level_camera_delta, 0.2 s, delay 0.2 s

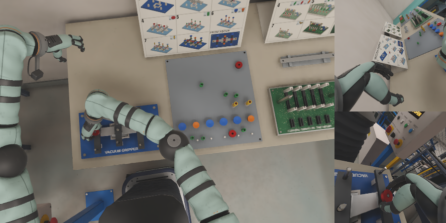R -284 981 88, 1 100 1, -68 1 -73, 31, tips 12 17 104, 20 61 105, 5 61 105. L -300 746 311, 0 100 0, -79 0 -62, 50, tips 13 -8 105, 20 -71 106, 5 -71 106. Base. Camera 1042, 0 99 17, 100 0 0

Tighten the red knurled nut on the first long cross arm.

R499500500500505501490t500505500i500495500m500496500 L499500500500500500500t500500500i500499500m500499500 B500500500
